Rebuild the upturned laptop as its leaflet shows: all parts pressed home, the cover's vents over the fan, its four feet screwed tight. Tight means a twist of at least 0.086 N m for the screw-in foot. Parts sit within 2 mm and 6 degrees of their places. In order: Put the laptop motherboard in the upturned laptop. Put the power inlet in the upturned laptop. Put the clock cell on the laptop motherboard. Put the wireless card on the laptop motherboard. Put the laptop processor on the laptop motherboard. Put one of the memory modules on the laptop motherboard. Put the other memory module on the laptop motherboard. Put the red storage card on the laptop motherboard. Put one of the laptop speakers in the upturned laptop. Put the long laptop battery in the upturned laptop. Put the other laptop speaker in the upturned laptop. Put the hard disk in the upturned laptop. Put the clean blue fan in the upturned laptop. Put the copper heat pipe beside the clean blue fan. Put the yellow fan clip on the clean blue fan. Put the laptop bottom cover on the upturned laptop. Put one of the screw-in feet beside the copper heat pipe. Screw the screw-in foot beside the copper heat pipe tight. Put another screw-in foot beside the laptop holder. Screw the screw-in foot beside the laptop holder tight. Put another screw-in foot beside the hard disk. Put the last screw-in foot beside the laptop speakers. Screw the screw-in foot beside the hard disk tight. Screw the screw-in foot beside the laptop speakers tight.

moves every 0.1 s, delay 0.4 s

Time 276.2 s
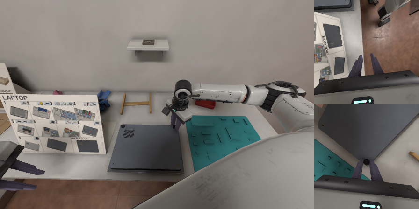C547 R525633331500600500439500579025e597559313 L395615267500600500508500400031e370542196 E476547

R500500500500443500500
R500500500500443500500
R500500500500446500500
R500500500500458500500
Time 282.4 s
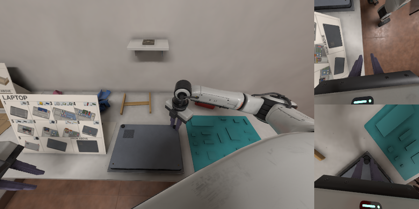C547 R525633331500600500572500431025e597568309 L395615267500600500508500400031e370542196 E476547

R500500500499447500500
R500500500499447500500
R500500500500448500500
R500500501500448501500e502490503
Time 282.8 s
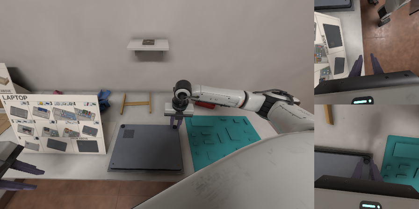C547 R525633331500600500600500504025e597566310 L395615267500600500508500400031e370542196 E476547

R500500500500447500500
R500500500500447500500
R500500499500447500500
R500500500500448500500
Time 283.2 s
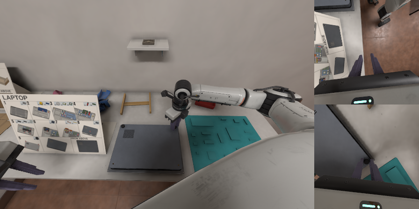C547 R525633331500600500567500574025e597563311 L395615267500600500508500400031e370542196 E476547

R500500500500450500500
R500500500500461500500
R500500500499474500500
R500499500499487500500
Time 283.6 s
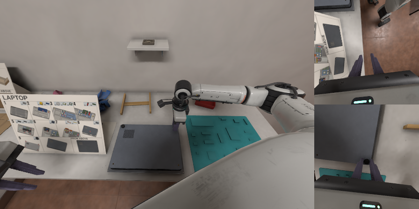C547 R525633331500600500493500600025e598560312 L395615267500600500508500400031e370542196 E476547

R500500500500496500500
hold
hold
R500500500500501500492
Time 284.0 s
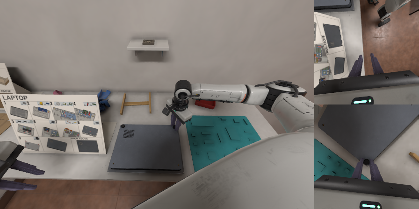C547 R525633331500600500445500583025e598559313 L395615267500600500508500400031e370542196 E476547

hold
R500500500500500500500
hold
R500500500500500500492
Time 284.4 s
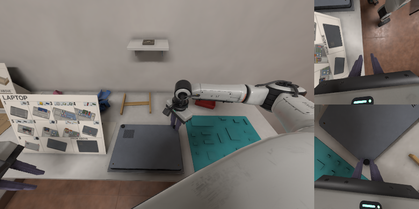C547 R525633331500600500443500582025e598559313 L395615267500600500508500400031e370542196 E476547

hold
R500500500500504500492
R500500500500523500500
R500500500500544500500
R500500500500554500500
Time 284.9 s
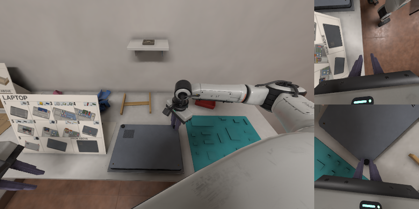C547 R525633331500600500444500583020e598559313 L395615267500600500508500400031e370542196 E476547

R500500500500555500500
R500500500500555500500
R500500500500556500500
R500500500500556500500e500502499
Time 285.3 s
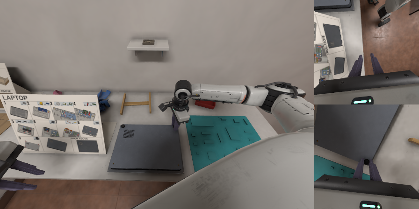C547 R525633331500600500485500599020e598560313 L395615267500600500508500400031e370542196 E476547

R500500500500555500500
R500500500500555500500
R500500500500556500500
R500500500500557500500
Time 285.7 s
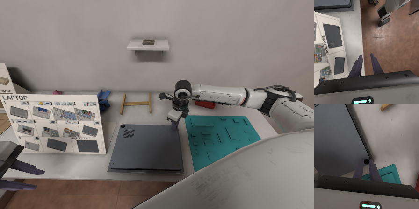C547 R525633331500600500564500577020e598563312 L395615267500600500508500400031e370542196 E476547

R500500500500557500500
R500500500500556500500
R500500500500554500500
R500500500500543500500
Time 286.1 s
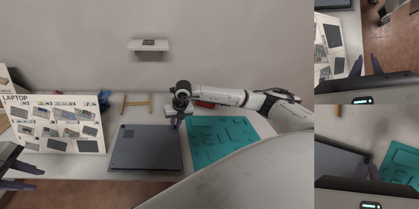C547 R525633331500600500600500504020e597564311 L395615267500600500508500400031e370542196 E476547

R500500500500528500500
R500500500500515500500
hold
hold
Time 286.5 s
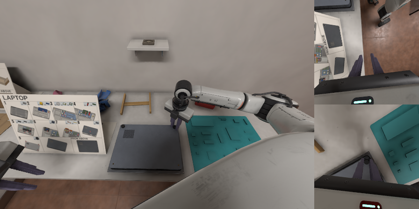C547 R525633331500600500572500431020e597568309 L395615267500600500508500400031e370542196 E476547

R500500500500500500514
R500500500500500500511
hold
hold
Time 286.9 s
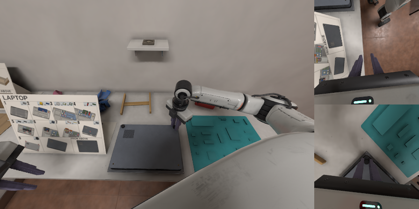C547 R525633331500600500558500419020e597569309 L395615267500600500508500400031e370542196 E476547

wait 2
R500498500
R500490500
R500483500
R500488500
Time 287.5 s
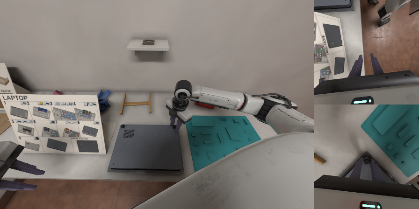C547 R525633331500600500558500419031e597569309 L395615267500600500508500400031e370542196 E476547

R500496500
hold
R500500500
hold
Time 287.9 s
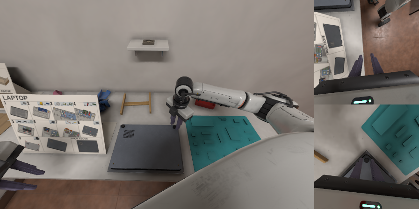C547 R525629331500600500558500419031e597568309 L395615267500600500508500400031e370542196 E476547

B491500500
B476500500
B464500500
B464500500
B475500500
hold
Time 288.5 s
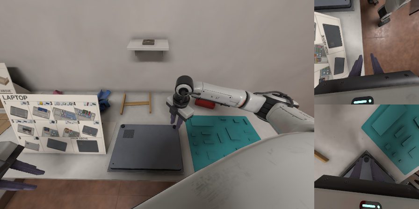C547 R525628331500600500558500419031e597567309 L395615267500600500508500400031e371542195 E476547

hold
hold
hold
hold
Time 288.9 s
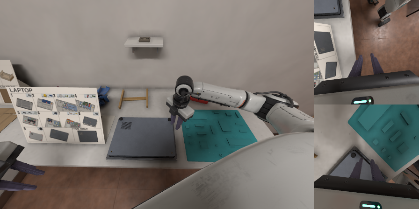C547 R525628332500600501558501419031e597567310 L394615267499600500508501400031e370542197 E476547

hold
hold
R519498490500500500504
R539497480
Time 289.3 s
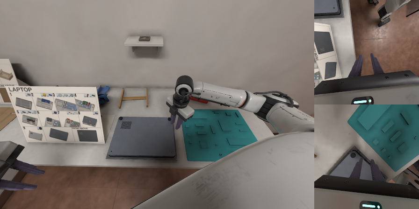C547 R525628331500600500558500419031e597567310 L395615267500600500508500400031e370542196 E476547

R553498474
R558500471
R559500469
R559499469
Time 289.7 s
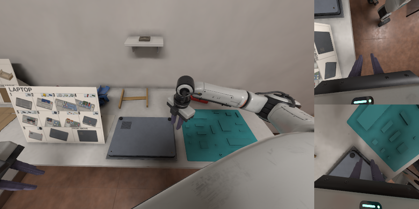C547 R528628330500600500558500419031e600566308 L395615267500600500508500400031e370542196 E476547

R560499470
R560500470e512423455
R560500470
R558501471
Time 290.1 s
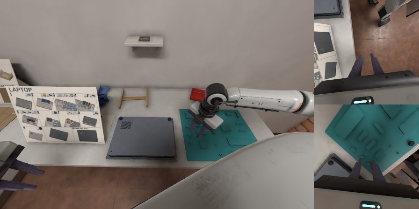C547 R552628317500600501558501419035e622547292 L395615267500600500508500400031e370542196 E476547

R548509476
R536517483
R520513491
hold
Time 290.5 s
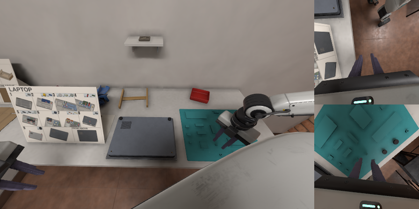C547 R579628304500600501558501419035e629513272 L395615267500600500508500400031e370542196 E476547

hold
hold
hold
hold
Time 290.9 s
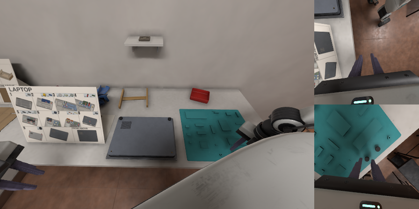C547 R594632296499600500558501419035e626503266 L395615267500600500508500400031e370542196 E476547

hold
R499500501
hold
hold
hold
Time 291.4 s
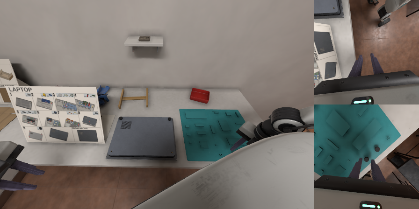C547 R595632296500600500558500419035e627504266 L395615267500600500508500400031e370542196 E476547

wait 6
R501500499
hold
hold
hold
R500508500
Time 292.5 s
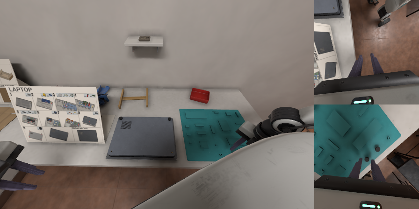C547 R594632296500600500558500419035e627504266 L395615267500600500508500400031e370542196 E476547

R501515500
R502514500
R501509501
R500504500
hold
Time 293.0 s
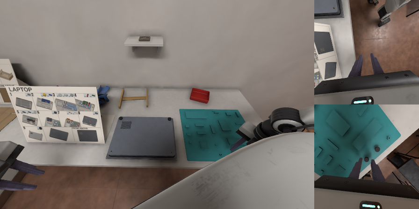C547 R595634296500600500558500419035e627505267 L395615267500600500508500400031e370542196 E476547

hold
hold
R500500501500500500482
hold
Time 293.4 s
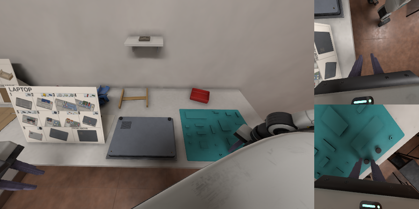C547 R595638296500600500558500419035e628509269 L395615267500600500508500400031e370542196 E476547

R500500500
hold
hold
hold
R500500500500500500495
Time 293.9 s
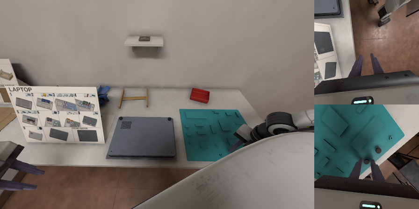C547 R595638296500600500558500419022e628509269 L395615267500600500508500400031e370542196 E476547

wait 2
R500491500
R498481501
R491471505500498500500
R480467511500496500500
R463476520499490500500
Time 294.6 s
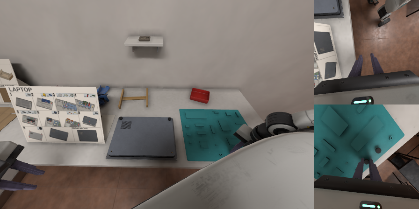C547 R595638296500600500558500419020e628508269 L395615267500600500508500400031e370542196 E476547

R449488527499485500500
R443497531500483501500
R442500530501483501500
R439500522501483501500
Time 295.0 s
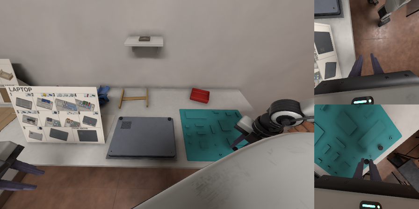C547 R589625300500600500562500421020e626502265 L395615267500600500508500400031e370542196 E476547

R437500515501483500500
R436501505500483500500e462586542
R435501497500483500500e449570541
R435500492501483500500
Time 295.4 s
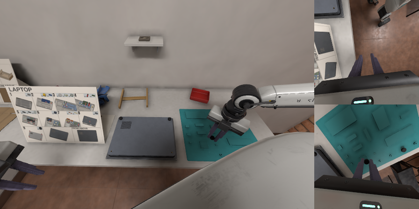C547 R564623312500600499580500440020e628525280 L395615267500600500508500400031e370542196 E476547

R435500489501483500500
R434500488500483501500e435521534
R434500488500483501500e436497537
R436500489500483501500e436491530
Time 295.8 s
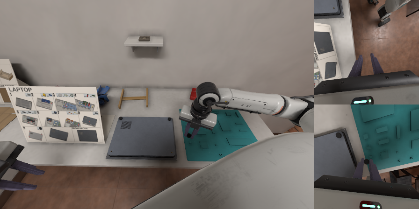C547 R536624313500600499593500463020e613560299 L395615267500600500508500400031e370542196 E476547

R436500489500483501500e436489523
R435500489499482501500e435491515
R435500489499482501500
R435500489500483502500
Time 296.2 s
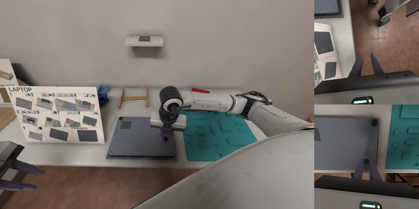C547 R507623309501600500599499488020e584571315 L395615267500600500508500400031e370542196 E476547

R436500489500483502500
R436500489500483501500
R437503489500484501500
R448508491500488502500
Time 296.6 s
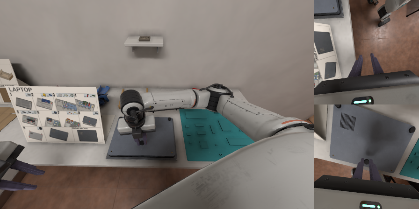C547 R479624304501600500599499515020e554567321 L395615267500600500508500400031e370542196 E476547

R462514494500492502500
R480515498
R494513499
R500507500
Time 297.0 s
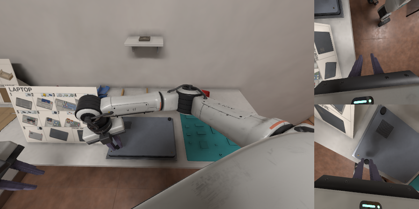C547 R452624299502600500592498538020e527564316 L395615267500600500508500400031e370542196 E476547

R500503500499500501500
hold
hold
hold
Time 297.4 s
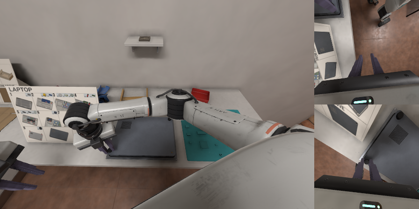C547 R445630298501600500590499543020e518565311 L395615267500600500508500400031e370542196 E476547

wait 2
R500501500
R501502500
R501503500
R500505500
R500505500
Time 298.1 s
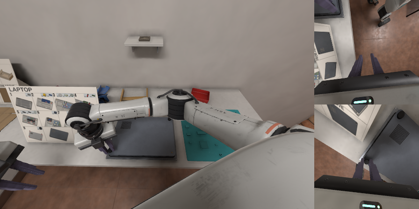C547 R445630298500600499590500543020e519565311 L395615267500600500508500400031e370542196 E476547

R500505500
hold
hold
R500502499500524500500
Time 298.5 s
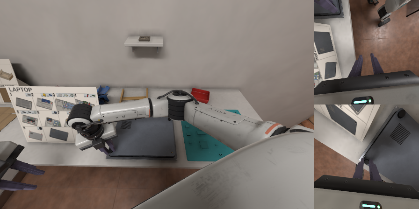C547 R445632298500600500590500543020e519566311 L395615267500600500508500400031e370542196 E476547

R500502499500549500500
R500502499500557500500
R500502499499555500500
R500502499499544500500
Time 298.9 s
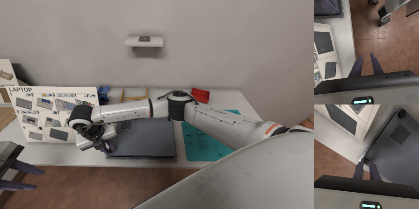C547 R445632298500600500592500539020e519566311 L395615267500600500508500400031e370542196 E476547

R500502499500530500500
R500502499500515500500
hold
hold
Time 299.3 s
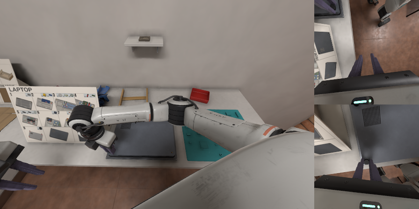C547 R445632298500600500592500460020e519570309 L395615267500600500508500400031e370542196 E476547

R500502499499500500515
R500502499499500500507
hold
hold
R500501500
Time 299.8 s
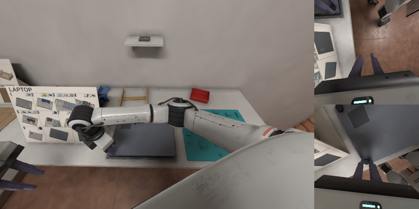C547 R445632298500600500582500443020e519572308 L395615267500600500508500400031e370542196 E476547

hold
R500498501
R500490500
R500483500
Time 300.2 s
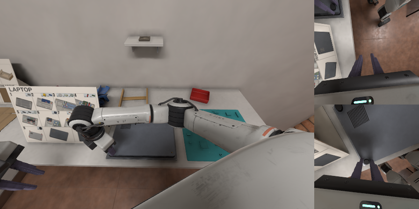C547 R445633298500600500582500443027e520572308 L395615267500600500508500400031e370542196 E476547

R500487500
hold
hold
hold
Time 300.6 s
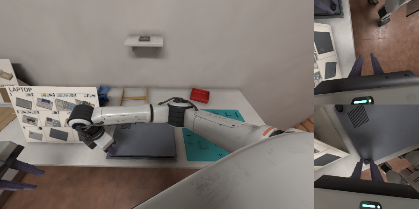C547 R445631298500600500582500443027e519571308 L395615267500600500508500400031e370542196 E476547

R520499502500494500508
R542499505500486500500e539509516
R558500508500476500500
R565500508500467500500
